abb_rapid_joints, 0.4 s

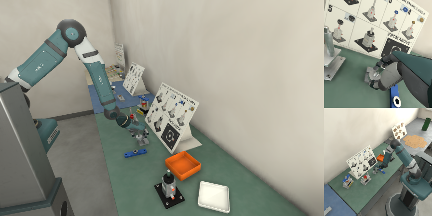R joints 75 42 128 -30 25, 214 -457 47, 27 -2 -96, -8 -100 0, 32, tips 15 21 124, 24 68 126, 6 69 125. Torso joints 715. Base. Camera -609 -437 587, 89 -17 -41, -20 -98 -3
MoveAbsJ [74.8,42.0,128.5,-30.4,25.4], vmax, fine, tool0;
g_MoveTo 32.0;
Set_thumb [15.1,21.2,124.5];
Set_index [24.2,67.9,125.7];
Set_middle [6.4,68.6,125.4];
Set_torso [715.3];
Set_base [0.0,0.0,0.0];

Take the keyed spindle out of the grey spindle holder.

MoveAbsJ [71.9,42.1,138.1,-40.2,25.5], vmax, fine, tool0;
g_MoveTo 17.2;
Set_thumb [15.3,28.3,123.0];
Set_index [23.6,63.6,124.9];
Set_middle [6.4,66.9,125.1];
Set_base [0.2,0.0,0.0];
